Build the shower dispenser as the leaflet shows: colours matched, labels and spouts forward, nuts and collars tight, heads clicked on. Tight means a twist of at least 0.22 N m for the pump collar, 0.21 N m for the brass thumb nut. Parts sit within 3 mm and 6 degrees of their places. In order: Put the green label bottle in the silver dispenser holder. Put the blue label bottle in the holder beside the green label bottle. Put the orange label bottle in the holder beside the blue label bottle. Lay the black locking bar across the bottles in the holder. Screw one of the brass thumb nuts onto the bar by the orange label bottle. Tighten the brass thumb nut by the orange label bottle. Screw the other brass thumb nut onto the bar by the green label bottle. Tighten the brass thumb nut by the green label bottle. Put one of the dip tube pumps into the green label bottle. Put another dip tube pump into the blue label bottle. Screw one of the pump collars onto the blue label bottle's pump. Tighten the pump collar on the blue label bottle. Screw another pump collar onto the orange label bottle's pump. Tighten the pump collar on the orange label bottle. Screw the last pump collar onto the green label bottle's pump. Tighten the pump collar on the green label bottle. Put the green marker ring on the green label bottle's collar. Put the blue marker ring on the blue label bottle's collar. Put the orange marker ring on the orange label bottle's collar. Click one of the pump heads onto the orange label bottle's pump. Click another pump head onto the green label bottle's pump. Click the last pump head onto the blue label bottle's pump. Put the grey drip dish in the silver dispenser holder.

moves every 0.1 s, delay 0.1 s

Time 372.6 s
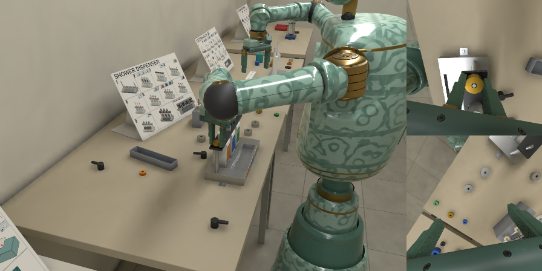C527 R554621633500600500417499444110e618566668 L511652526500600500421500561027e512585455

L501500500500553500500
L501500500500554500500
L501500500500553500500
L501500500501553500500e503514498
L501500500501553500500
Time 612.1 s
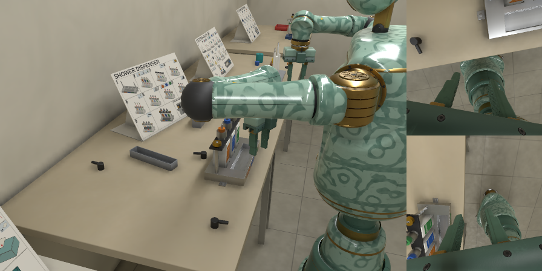C527 R589622599500600500600500498037e659573615 L541642498500600500560500580048e500578439

L496510483500466499500
L496510484499466499500
L496510485499467500500
L495510486500467500500
L494509486500466500500
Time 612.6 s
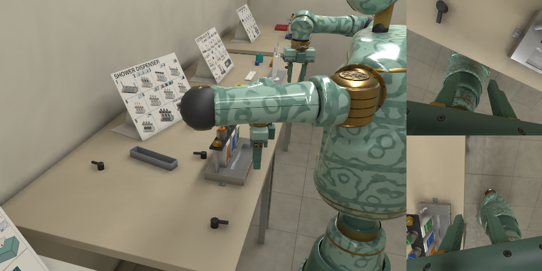C527 R589622599500600500600500498037e659573615 L539648489500600500501500600048e500578430

L493509486499466500500
L493509487499466500500
L492510487500466500500
L491510488500467500500
L491509489500467500500
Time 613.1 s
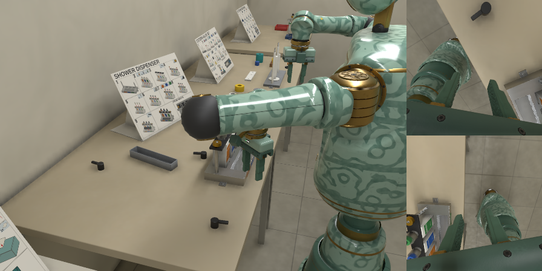C527 R589622599500600500600500498037e659573615 L535653482500600500441500581048e502580421

L490509489500467500500
L490510489499466500500
L489510490499466500500
L489509491500466500500
L488509491500466500500
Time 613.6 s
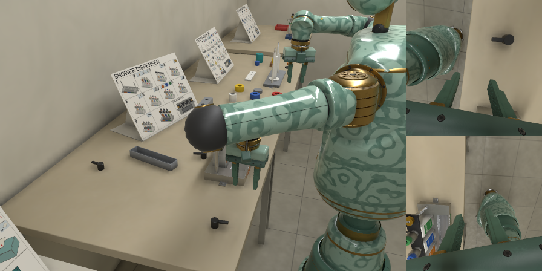C527 R589622599500600500600500498037e659573615 L530659476500600500405500530048e504582413

L488509491500467500500
L487509491500467500500
L486510492500467501500
L486510492500467500500
L485510492500466500500
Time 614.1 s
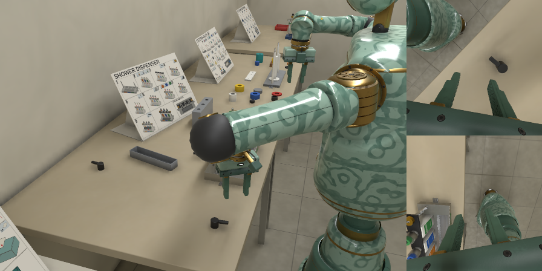C527 R589622599500600500600500498037e659573615 L523664471500600500405500468048e506584406

L484510493500466500500
L484511493500466500500
L483513492500467500500
L483514492500467500500
L484516492500468500500
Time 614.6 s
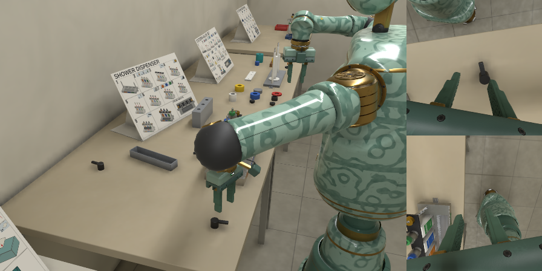C527 R589622599500600500600500498037e659573615 L514670467500600500443500418048e509586402

L486516493500471501500
L492511496500482501500
L498503499500494500500
hold
hold
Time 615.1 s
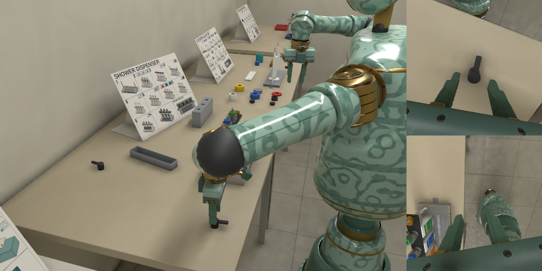C527 R589622599500600500600500498037e659573615 L509677464500600500481500402048e509588401

L500500499
L500501500
L501503500500499500500
L501504500
L501505500
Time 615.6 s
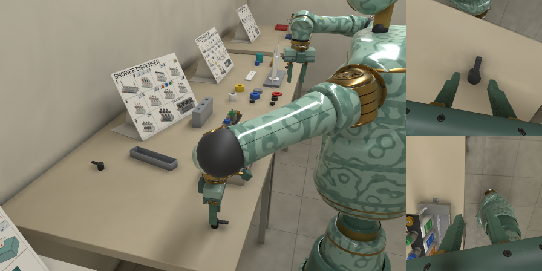C527 R589622599500600500600500498037e659573615 L509677464500600500481500402048e509588401

L500505500
L500505500
L500505500
L500506500
L501505500
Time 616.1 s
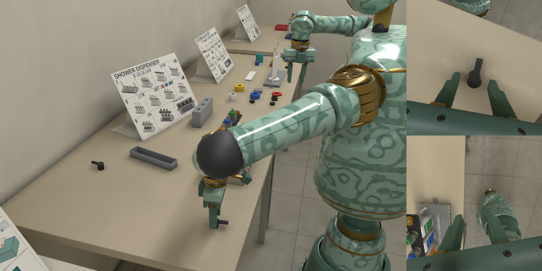C527 R589622599500600500600500498037e659573615 L509680464500600500481500402048e509590402

L501505500
L500505500
L500505499
L500505499
L500505500
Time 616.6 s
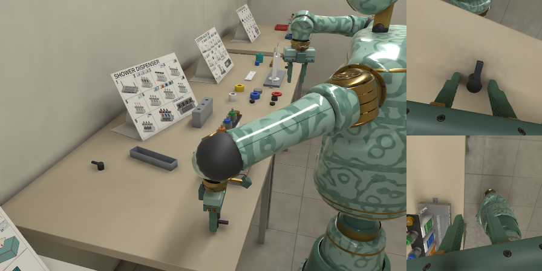C527 R589622599500600500600500498037e659573615 L509683464500600500481500402048e509591403

hold
L501501500
hold
hold
L500499500500500500460
L500499500500500500460
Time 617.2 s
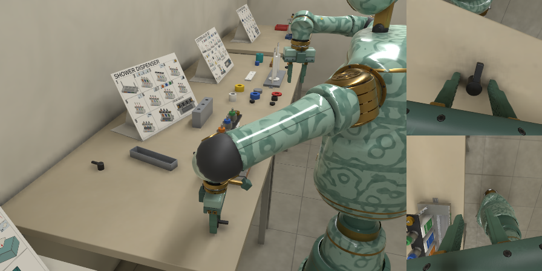C527 R589622599500600500600500498037e659573615 L509685464500600500481500402048e509592403

L500499500500500500460
L500500500500500500477
hold
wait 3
L501488506
L502475514500501500500
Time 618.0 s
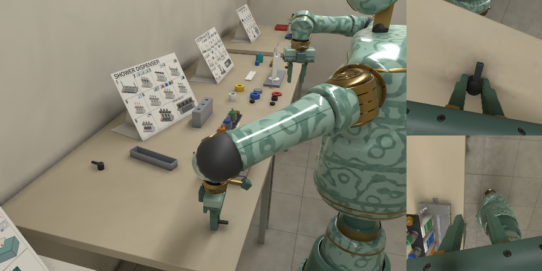C527 R589622599500600500600500498037e659573615 L509685464500600500481500402023e509592403

L503468529
L504466542500502500500e485486534
L505465549500502500500
L506466550500502500500
L506467551500503500500
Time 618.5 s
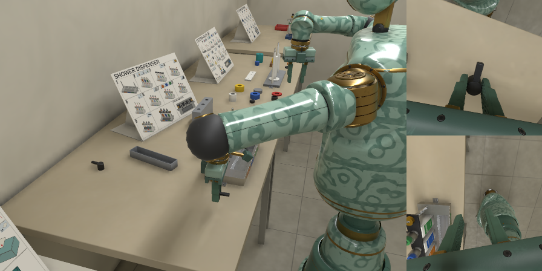C527 R589622599500600500600500498037e659573615 L510669481500600500479500402023e503586415

L506467550500503500500
L506467550500503500500
L506467551
L506467551501502500500
L506467550501503500500
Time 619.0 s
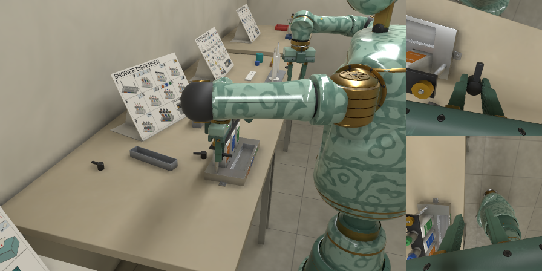C527 R589622599500600500600500498037e659573615 L513651509500600499474499403023e500577441

L505467550501503500500
L506469549500502500500
L505477541
L504486531501501501500
L502494519
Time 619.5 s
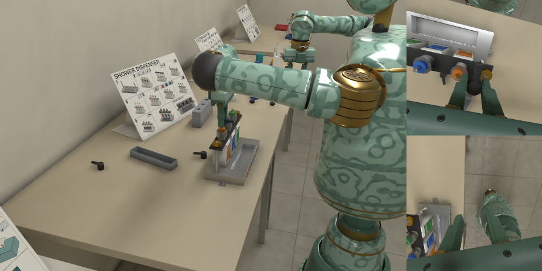C527 R589622599500600500600500498037e659573615 L516635535500600499471499404023e506568465

L501498510
hold
hold
hold
hold
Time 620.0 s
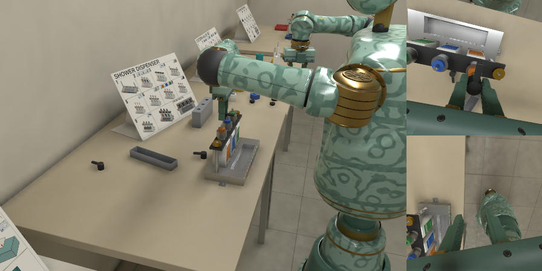C527 R589622599500600500600500498037e659573615 L516633541500600500470500405023e508568470

hold
hold
L499499499
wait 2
L501500500
hold
L501501500
L500503501
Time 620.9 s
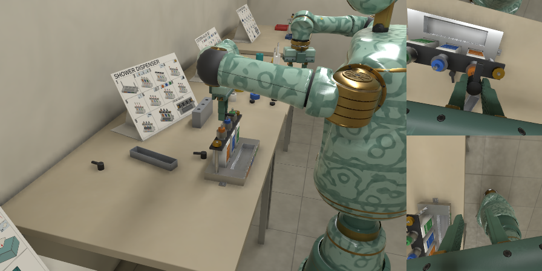C527 R589622599500600500600500498037e659573615 L516633541500600500470500405023e508568470

L500504501
L501505500
L501505500
L500505500
L500505500500499500500
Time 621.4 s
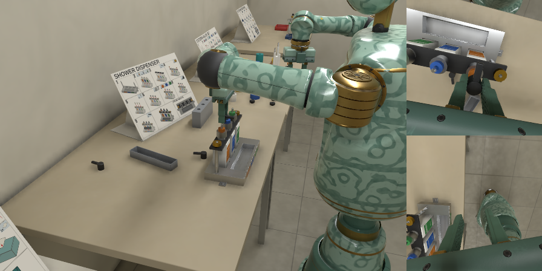C527 R589622599500600500600500498037e659573615 L516636541500600500470500405023e508569470

L500505499
L500505499
L500505499
L501506500
L501506500
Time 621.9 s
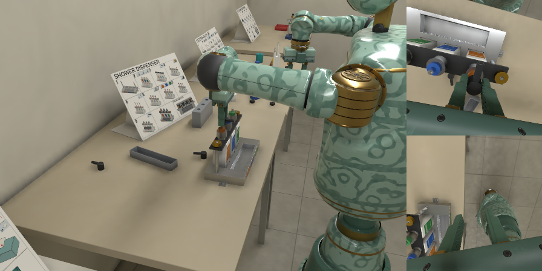C527 R589622599500600500600500498037e659573615 L516639541500600500471500404023e508571470

L500505500
L500504500
L501503500
hold
hold
hold
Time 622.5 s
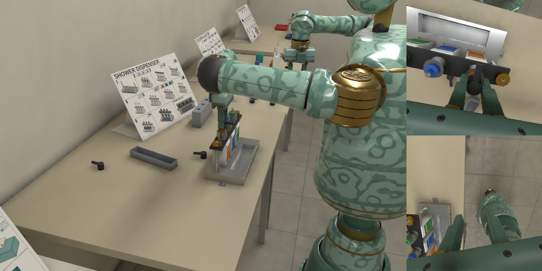C527 R589622599500600500600500498037e659573615 L516641541499600500471500404023e508573471

L500500500
hold
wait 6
L500500500500500500516
hold
hold
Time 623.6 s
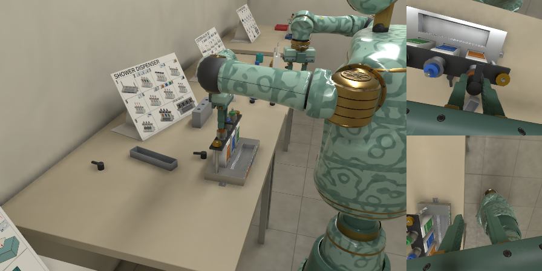C527 R589622599500600500600500498037e659573615 L516641541500600500471500404038e508573471

hold
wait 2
L501487499
L501475499
L500468499
L499469498
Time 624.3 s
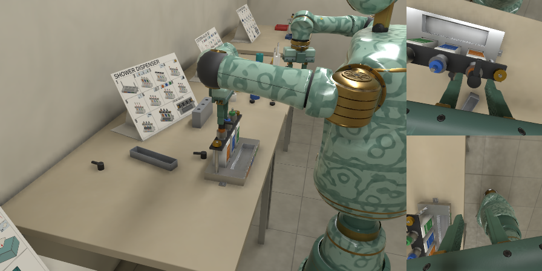C527 R589622599500600500600500498037e659573615 L516634541500600500471500404039e508569470

L498480499
hold
hold
hold
L501500499
B502501497
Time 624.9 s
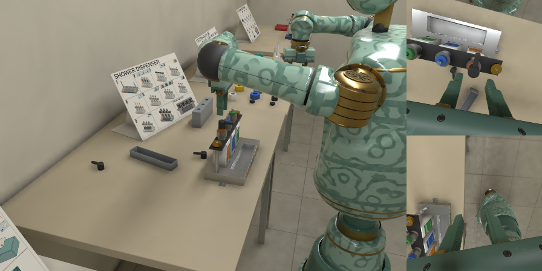C527 R589622599500600500600500498037e659573615 L515628541500600500471500404039e508564469

B505503491
B509505485
B513506479
B516508473
B519510468
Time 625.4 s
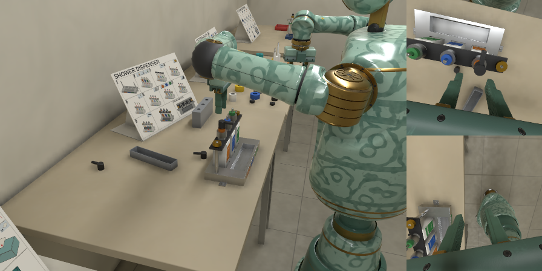C527 R590622600500600500600500494037e661573614 L514628545500600500467500406039e504564474

B522511463
B525511460
B527512457
B527513455
B527513454
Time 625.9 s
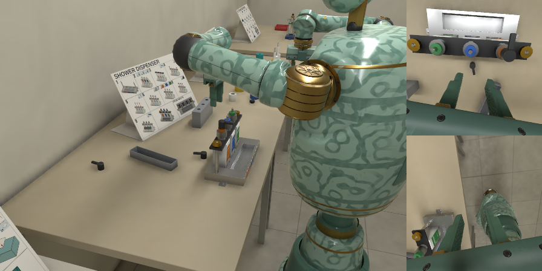C527 R594622605500600500598500480037e666573609 L511628561500600500454500411039e491564493

B528513454
B528513455
B527513456
B525512459
B522511463
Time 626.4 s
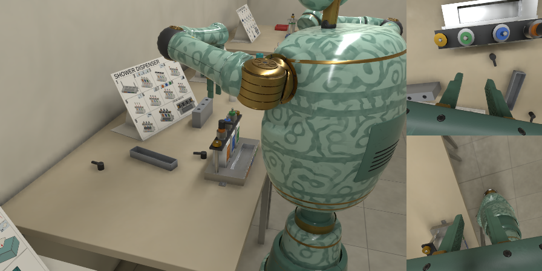C527 R599622611500600500593500464037e671573601 L510628582500600500439500420039e479564517

B520510467
B517508472
B513507478
B510505483
B506503489
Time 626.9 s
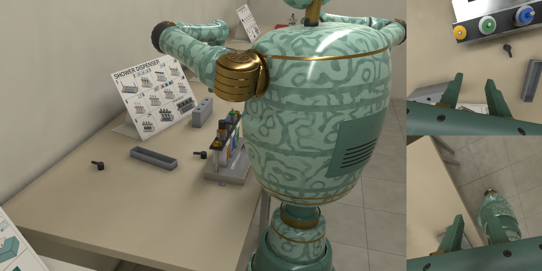C527 R603622614500600500588500453037e673573596 L511628595500600500431500428039e473564535

hold
hold
L498499498
L487498493500499500500
L474496487500498500509
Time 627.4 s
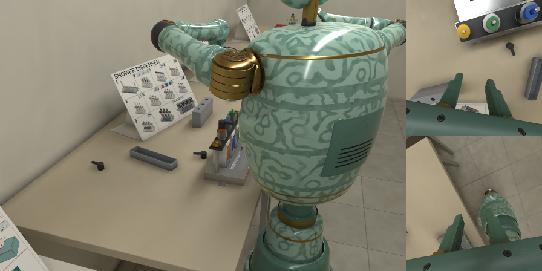C527 R604622614500600500587500451037e674573595 L511628597500600500429500429039e472564537

L460498480500497500500
L451502475500497500500
L447505472500496500500
L446507472499495500500
L447509473499495500500
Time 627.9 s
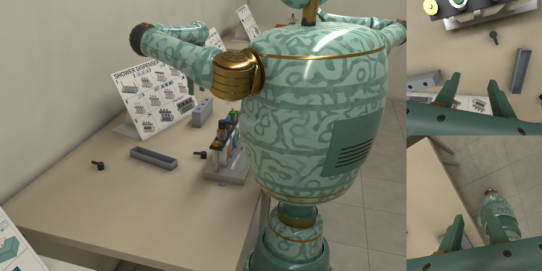C527 R604622614500600500587500451037e674573595 L490628586500600501433500425048e457564522

L447512473499495500500
L447515473500495501500
L448518473500495501500
L450521474500494500500
L451523475500494500500
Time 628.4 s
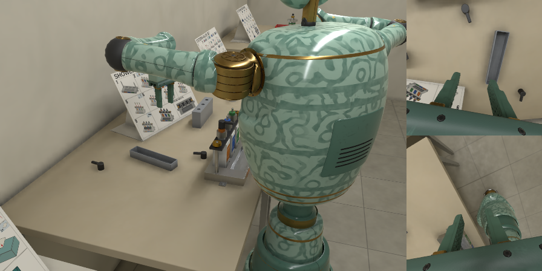C527 R604622614500600500587500451037e674573595 L462635571500600500440500420048e445570502

L453526476499495501500
L453529476499495501500
L454531477500494500500
L455533477500494500500
L456534477500495501500
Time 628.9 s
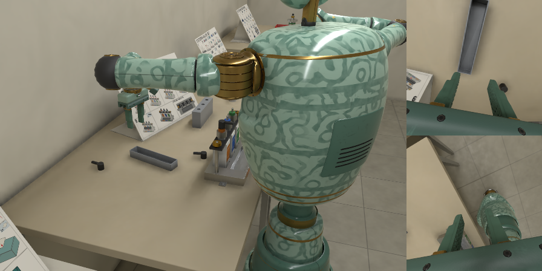C527 R604622614500600500587500451037e674573595 L436650558500600500449500414048e441578488

L457534478501496501500
L458535478501496500500
L459535479500496501500
L468531484500496501500
L477525489
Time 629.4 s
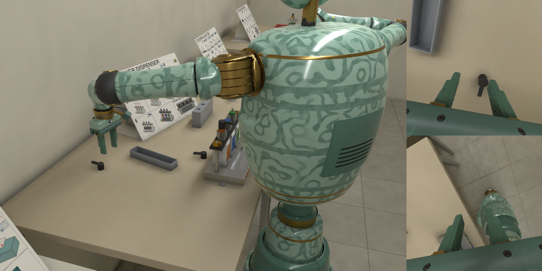C527 R604622614500600500587500451037e674573595 L413669545501600499457500410048e441588485

L489514495
L497504500
hold
hold
hold
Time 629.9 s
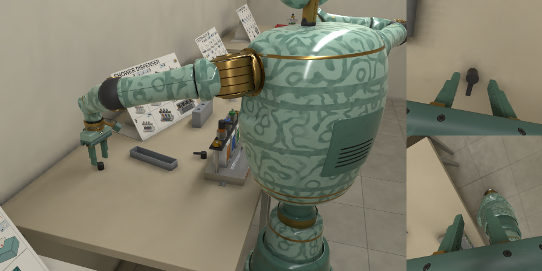C527 R604622614500600500587500451037e674573595 L407676542500600500458500409048e442592487

L500500500
L500501500
L500502502500501500500
L500503502
L500504501500501500500
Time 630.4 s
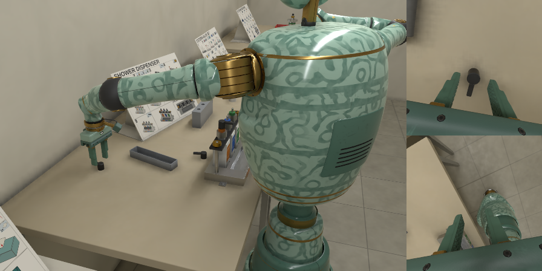C527 R604622614500600500587500451037e674573595 L407677543500600500458500409048e443592487

L500504500
L500504500
L500504499
L501505499
L501505500
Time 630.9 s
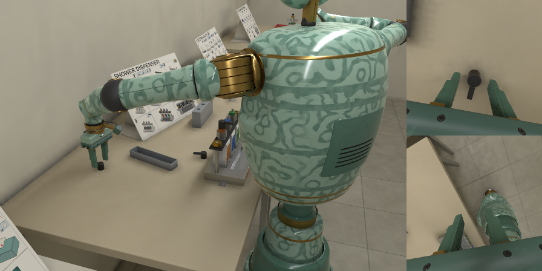C527 R604622614500600500587500451037e674573595 L406679543500600500457500410048e443594489

L500504500
L500504500
L500505500
L500505500
L500504499
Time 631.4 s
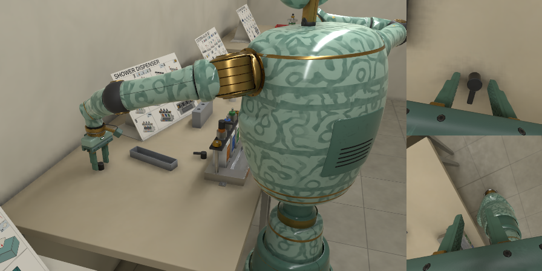C527 R604622614500600500587500451037e674573595 L406682543500600500457500410048e444595490

L500504499
L500504500
L501503500
hold
L500500499
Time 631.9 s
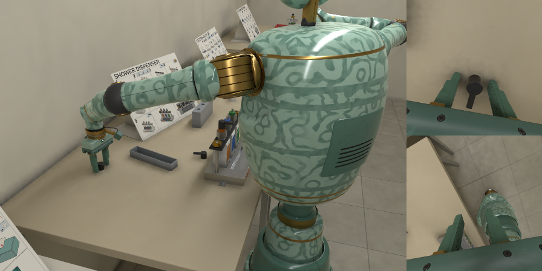C527 R604622614500600500587500451037e674573595 L407684543500600499457499410048e444597491

L500500500
hold
L500500500500500500460
L500499499500500500460
L500499500500500500460
L500499500501500500476
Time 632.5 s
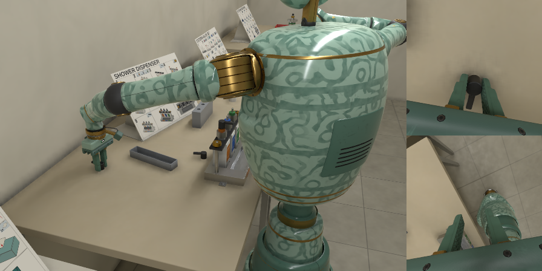C527 R604622614500600500587500451037e674573595 L406684543500600499457499410023e444597491

hold
L500500499500500500500
hold
hold
hold
hold
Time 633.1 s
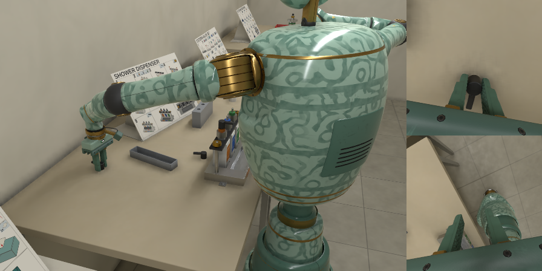C527 R604622614500600500587500451037e674573595 L406684543500600500457500410023e444597491

hold
L500499501
hold
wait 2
L508488504500504500500
L517477509500510500500e494483492
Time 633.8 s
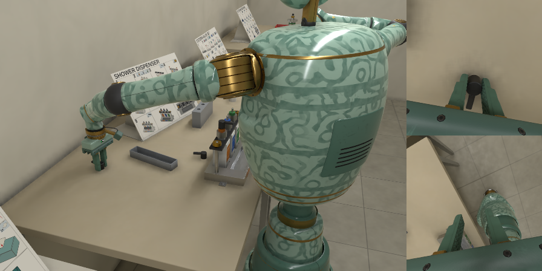C527 R604622614500600500587500451037e674573595 L407684543500600500456500410023e444597491

L531473516500520500500e494481494
L543475522500528500500
L547477525499532500500
L547478525499533499500
L546479524500534499500
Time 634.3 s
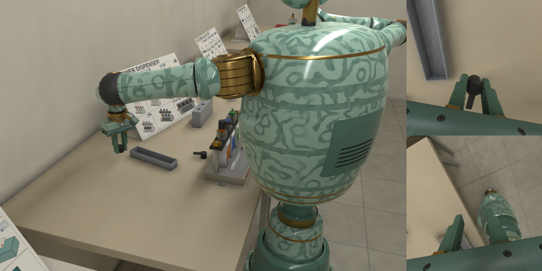C527 R604622614500600500587500451037e674573595 L426671554499600500422499438023e442589489

L544481522500534499500
L542482520500534500500
L542482518500534500500
L541482517500534499500e504493518
L541483515499534499500
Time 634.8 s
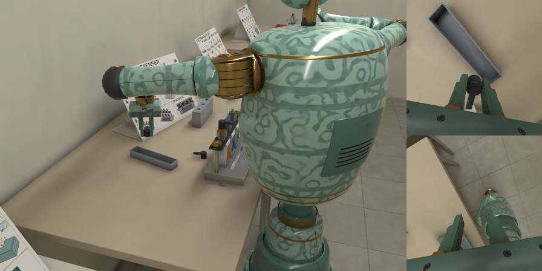C527 R604622614500600500587500451037e674573595 L449661566499600500400499497023e443587495

L541484513499534500500
L542483512500534500500
L542482511500533500500
L541483509500533499500
L542483508500534499500
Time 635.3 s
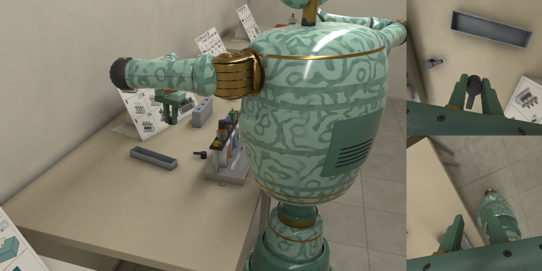C527 R604622614500600500587500451037e674573595 L471652573499600500418499557023e446584506

L544483507500534500500
L545482505500533500500
L546482504500533500500
L548481502500533499500
L550481502500534499500
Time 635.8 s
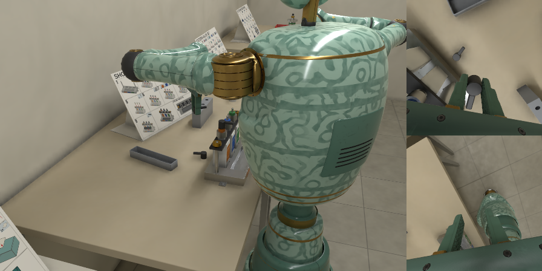C527 R604622614500600500587500451037e674573595 L495642576499600500468500595023e452581517

L554481502500533500500
L555482501500531500500
L547486501500526500500
L536492501500518499500
L523497500500511499500
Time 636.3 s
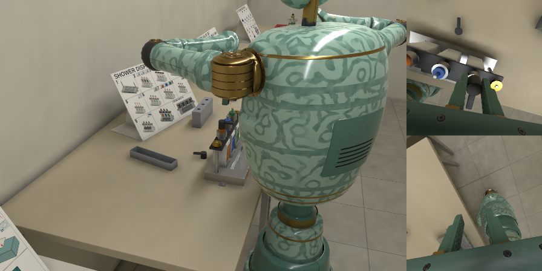C527 R604622614500600500587500451037e674573595 L522634578499600500523500597023e465577532

L512499499500506499500
L505499499
hold
L500500500
hold
hold
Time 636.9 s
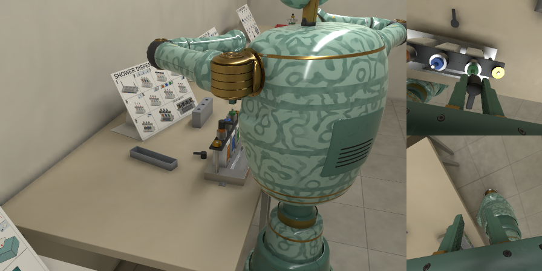C527 R604622614500600500587500451037e674573595 L527633578500600500530500595023e468577536

hold
L499500499
L498502497500499500500
L498503497
L499504498500499500500
L500504499
L501505500
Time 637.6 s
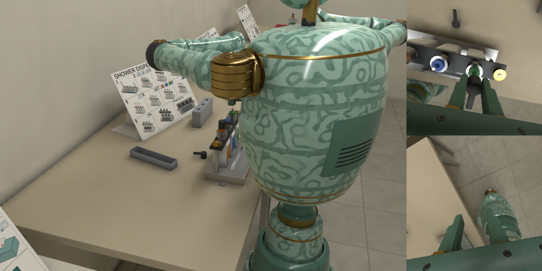C527 R604622614500600500587500451037e674573595 L526635577500600500529500596023e468578535

L500505500
L500505500
L500504499
L500504499
L500505499
